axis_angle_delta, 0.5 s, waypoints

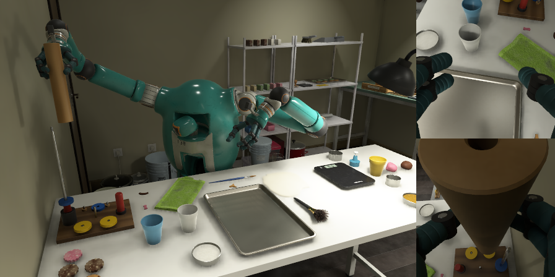R 619 -269 541, 73 45 -52, 53 -85 0, 36, tips 0 -27 145, 12 24 146, -12 28 147. L 402 250 266, 51 -60 -61, -76 -64 -1, 65, tips 0 42 145, 12 -40 146, -12 -40 146. Base. Camera 1456 418 652, -91 -23 -33, -24 97 -3

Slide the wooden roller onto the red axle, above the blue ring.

right position: 3.1 -3.1 -0.2; rotation: -0.63 0.77 -0.04 7.9; gripper: 2.2; thumb: 0.0 2.0 -0.7; index: 0.0 -1.2 -0.4; middle: 0.0 -1.9 -0.5
left position: 0.0 0.0 0.0; gripper: 6.6; thumb: 0.0 0.0 0.0; index: 0.0 0.0 0.0; middle: 0.0 0.0 0.0
base: 0.0 0.0 0.0
